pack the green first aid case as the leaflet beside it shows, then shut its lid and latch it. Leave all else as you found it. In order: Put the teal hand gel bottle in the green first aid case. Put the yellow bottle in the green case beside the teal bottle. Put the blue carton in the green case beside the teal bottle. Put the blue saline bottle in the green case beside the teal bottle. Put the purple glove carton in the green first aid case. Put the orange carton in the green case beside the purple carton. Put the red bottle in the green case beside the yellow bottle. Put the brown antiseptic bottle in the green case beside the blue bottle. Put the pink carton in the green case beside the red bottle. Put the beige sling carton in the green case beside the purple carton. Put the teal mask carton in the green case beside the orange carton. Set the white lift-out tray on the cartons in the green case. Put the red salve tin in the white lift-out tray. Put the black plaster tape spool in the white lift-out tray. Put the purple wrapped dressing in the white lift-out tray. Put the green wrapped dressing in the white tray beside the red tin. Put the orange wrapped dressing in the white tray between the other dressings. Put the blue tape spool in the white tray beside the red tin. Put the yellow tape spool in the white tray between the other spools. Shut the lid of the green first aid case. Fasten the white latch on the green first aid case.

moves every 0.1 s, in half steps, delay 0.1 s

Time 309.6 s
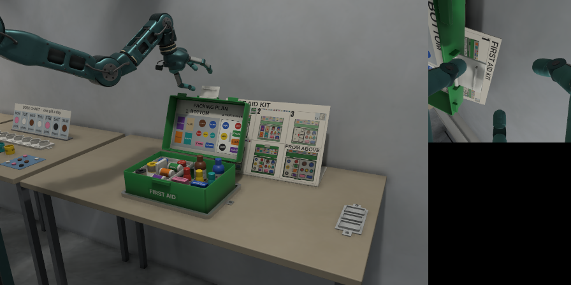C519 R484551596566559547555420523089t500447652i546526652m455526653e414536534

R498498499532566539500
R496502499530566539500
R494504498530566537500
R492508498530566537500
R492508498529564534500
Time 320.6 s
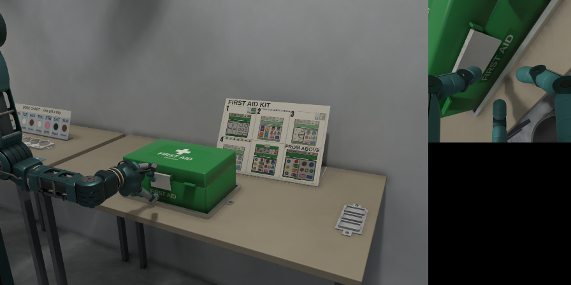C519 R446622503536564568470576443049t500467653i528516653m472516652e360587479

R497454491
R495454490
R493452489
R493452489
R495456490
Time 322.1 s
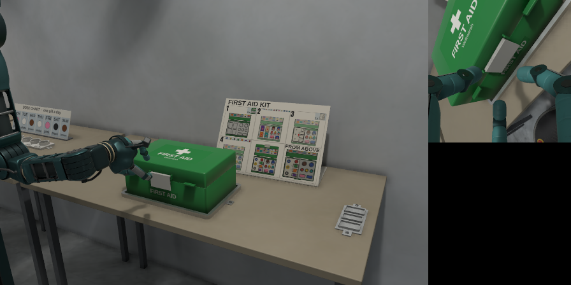C519 R444604499536565568469576443049t500467653i528516653m471516652e359587479

hold
hold
hold
hold
hold
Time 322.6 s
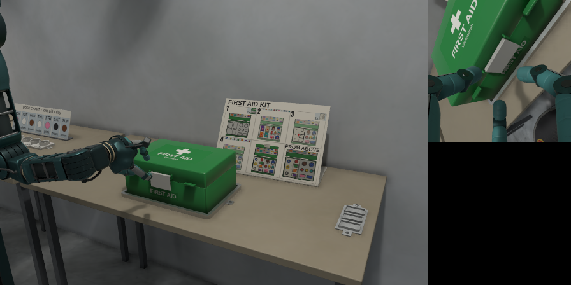C519 R444604499536565568469576443049t500467653i528516653m471516652e359587479

done
